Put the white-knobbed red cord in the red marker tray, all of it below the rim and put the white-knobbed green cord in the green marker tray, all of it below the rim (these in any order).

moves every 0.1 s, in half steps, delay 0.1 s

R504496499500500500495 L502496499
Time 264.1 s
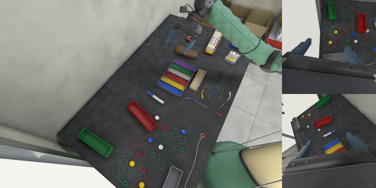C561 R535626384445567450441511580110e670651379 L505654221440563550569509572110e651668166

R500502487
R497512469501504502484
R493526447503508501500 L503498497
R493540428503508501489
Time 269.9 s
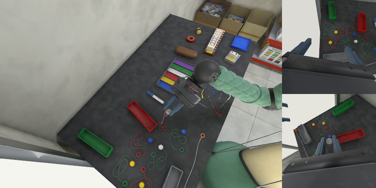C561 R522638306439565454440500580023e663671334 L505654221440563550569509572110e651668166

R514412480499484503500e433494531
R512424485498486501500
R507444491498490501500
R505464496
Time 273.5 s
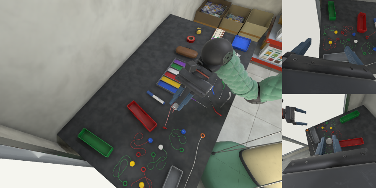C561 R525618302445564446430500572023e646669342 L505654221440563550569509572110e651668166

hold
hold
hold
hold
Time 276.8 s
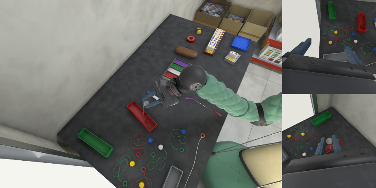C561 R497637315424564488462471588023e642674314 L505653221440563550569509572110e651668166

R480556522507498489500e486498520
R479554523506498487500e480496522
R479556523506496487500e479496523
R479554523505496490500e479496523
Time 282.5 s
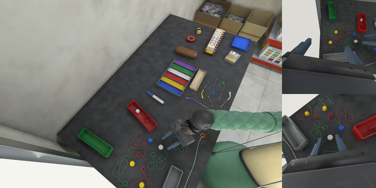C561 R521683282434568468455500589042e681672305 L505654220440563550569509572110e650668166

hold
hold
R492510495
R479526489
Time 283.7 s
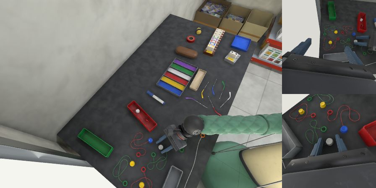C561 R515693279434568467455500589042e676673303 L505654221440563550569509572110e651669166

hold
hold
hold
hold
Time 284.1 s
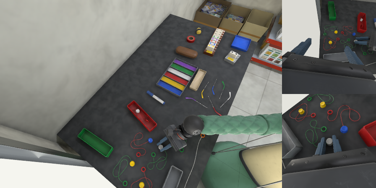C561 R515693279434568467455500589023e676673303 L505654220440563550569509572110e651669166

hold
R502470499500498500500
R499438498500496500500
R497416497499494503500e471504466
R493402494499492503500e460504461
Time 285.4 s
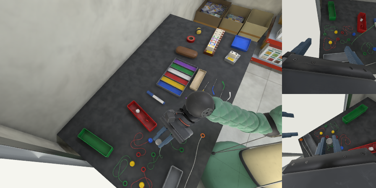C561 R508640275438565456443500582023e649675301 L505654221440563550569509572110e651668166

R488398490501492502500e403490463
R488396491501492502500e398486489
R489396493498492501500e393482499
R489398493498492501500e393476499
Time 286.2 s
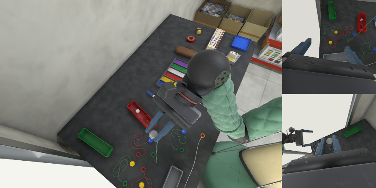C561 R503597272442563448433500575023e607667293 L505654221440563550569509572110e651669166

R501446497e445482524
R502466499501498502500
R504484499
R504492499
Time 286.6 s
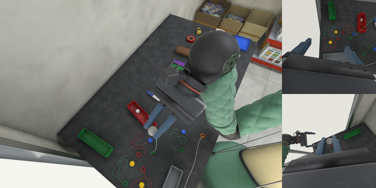C561 R502587272443563447431499573023e595662296 L505654221440563550569509572110e651669166

hold
hold
hold
hold
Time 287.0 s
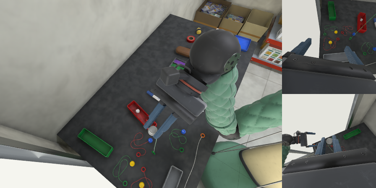C561 R502587272443563447432499573023e595662296 L505654221440563550569509572110e651669166

hold
hold
hold
hold
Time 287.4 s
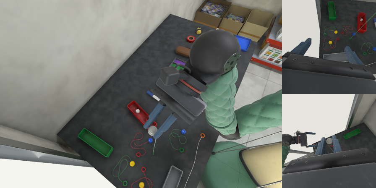C561 R502587272443563447432499573023e595662296 L505654221440563550569509572110e651669166

hold
hold
hold
hold
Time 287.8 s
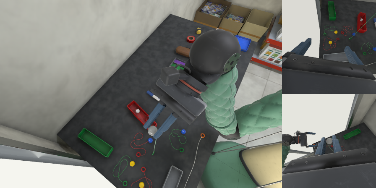C561 R502587272443563447432499573023e595662296 L505654221440563550569509572110e651669166

hold
hold
hold
hold
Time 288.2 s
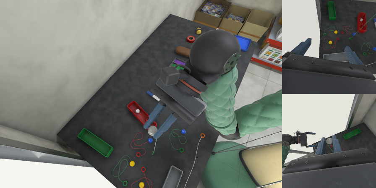C561 R502587272443563447432499573023e595662296 L505654221440563550569509572110e651669166

hold
hold
hold
hold
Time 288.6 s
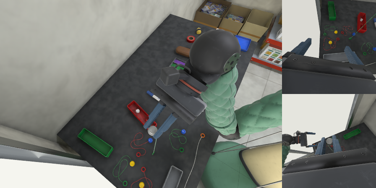C561 R502587272443563447432499573023e595662296 L505654221440563550569509572110e651669166

hold
hold
hold
hold
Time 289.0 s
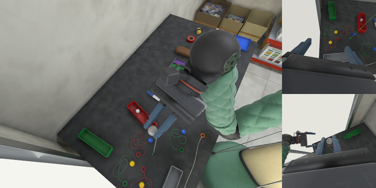C561 R502587272443563447432499573023e595662296 L505654221440563550569509572110e651669166

hold
hold
hold
hold
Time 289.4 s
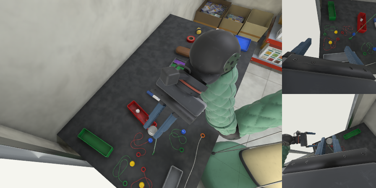C561 R502587272443563447432499573023e595662296 L505654221440563550569509572110e651669166

hold
R500458500492500507500
R496420501486500514500
R491412499487502516500e449472478
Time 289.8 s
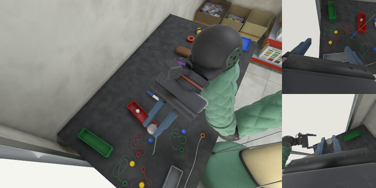C561 R502581272441558444432500573023e593661295 L505654221440563550569509572110e651669166

R483422500488504513500e452472486
R474432505491504510500
R466440506493506509500
R459452504496508506500
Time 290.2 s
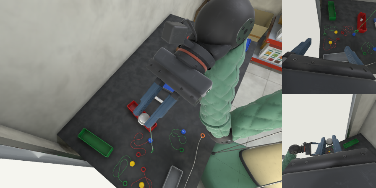C561 R497566273435549442433500575023e581654291 L505654221440563550569509572110e651668166

R453458505497508503500
R446468505499510503500
R439476508501512502500
R429484511501512502500e471480508
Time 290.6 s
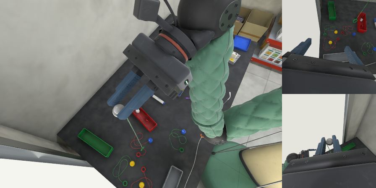C561 R485558274430546446439500579023e572648289 L505654221440563550569509572110e651669166

R421490512499514503500e474482510
R418496513499516503500e479484506
R416496514499516503500e478478474
R419498513499514503500e481474447
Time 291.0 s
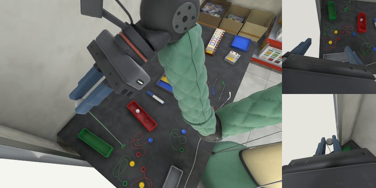C561 R466557278424545453447500585023e566643291 L505654221440563549569509572110e651669166

R427502510500514504500e487474435
R434508507500514504500e491478435
R439518508499512503500e494480436
R446528509501510502500e499482441
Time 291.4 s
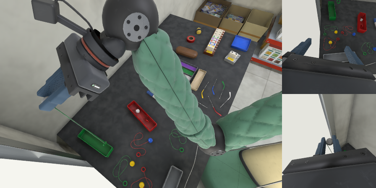C561 R449559280419543460456500590023e562637278 L505654220440563550569509572110e651669166

R453536506500510500500
R462546506500508500500
R470554507501506502500
R476564505500506500500
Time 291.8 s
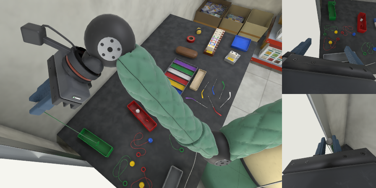C561 R439568281417543465461500592023e563636271 L505654220440563550569509572110e651669166

R484572502500504500500e531526503
R491580499e539534507
R496588501e543536506
R497590503e543532506
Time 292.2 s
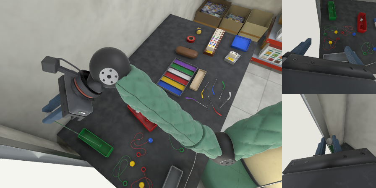C561 R435586282416543466463500593023e571643271 L505654221440563550569509572110e651669166

R497594503502500499500e540530509
R493590505505498496500e528524518
R490590508508494493500e515518529
R487586511513490489500e501510538
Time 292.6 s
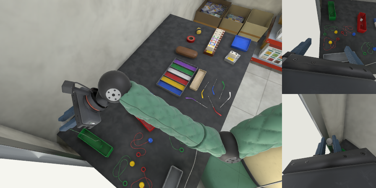C561 R432609283418546466461498592023e581651275 L505653221440563550569509572110e651669166

R486586509516488486500e492506543
R484588510518486485500
R483586511517486487500
R481588513519484487500
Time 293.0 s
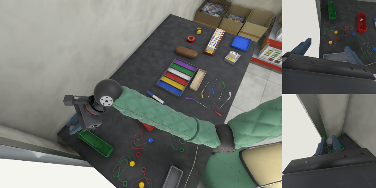C561 R429627285426558465453492588023e580652282 L505654221440563550569509572110e651669166

R483586511518484485500e477492547
R484584510516486486500e476490545
R484584510517484487500
R486588509517484487500
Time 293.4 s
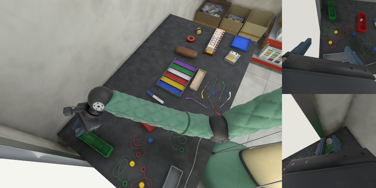C561 R424648288437570466442487580023e578652292 L505654221440563550569509572110e651669166

R488588509518484485500
R491586505518484485500
R493582505517482487500
R496578501515482488500e470480528
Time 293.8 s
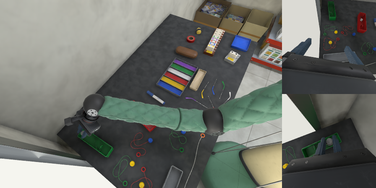C561 R421668290449580468430483570023e573650298 L505654221440563550569509572110e651669166

R498568501513486489500e470478524
R500558500510490492500
R503548497507494495500
R504540499
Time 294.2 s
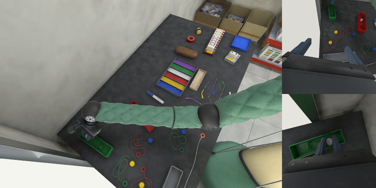C561 R420685290459586471422483560023e569647303 L505654221440563550569509572110e651669166

R504532499
R502522499
R502514499
hold
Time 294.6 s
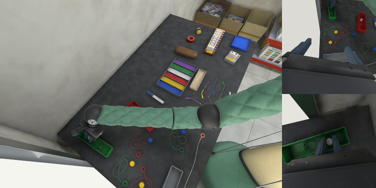C561 R420691290459587471422483560023e570647303 L505654221440563550569509572110e651669166

R504498499
hold
hold
hold
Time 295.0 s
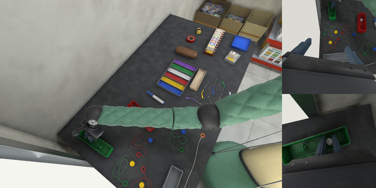C561 R420692290459587471422483560023e570647303 L505654221440563550569509572110e651669166

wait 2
R502494499500500500511
hold
R502496499
hold
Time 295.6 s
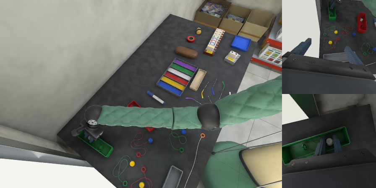C561 R420691290459587471422483560034e570647303 L505654221440563550569509572110e651669166

hold
hold
R504488500
R507476502
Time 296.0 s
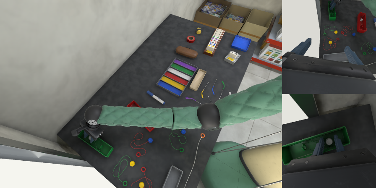C561 R420691290459587471422483560034e570647303 L505654221440563550569509572110e651669166

R512460504
R515444507
R515428505498500505512
R515418499491500516500
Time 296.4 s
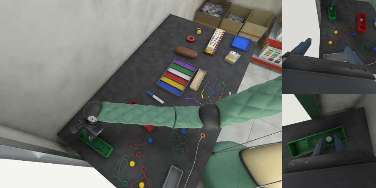C561 R422682292459586471422483560034e571648303 L505654221440563550569509572110e651669166

R524418495485500523525e528520500
R537424497485500523500
R549430499485500523508
R554444497484498521500
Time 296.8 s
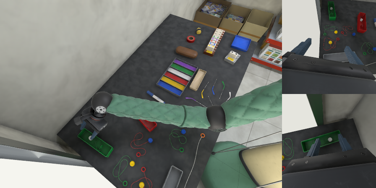C561 R428665291446575463426477563066e579654303 L505654221440563550569509572110e651668166

R551458498487500517500
R537470497490500514500
R523482498
R510492498497500503500
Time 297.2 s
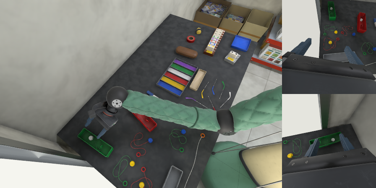C561 R438657291437565457428473564067e591660301 L505653221440563550569509572110e651668166

hold
hold
hold
hold
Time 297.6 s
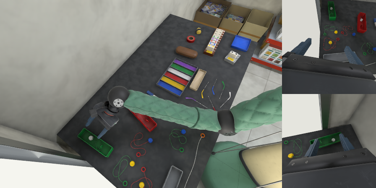C561 R438657291437564456429474565067e592661301 L505654221440563550569509572110e651668166

R504496499
R504496499
hold
hold
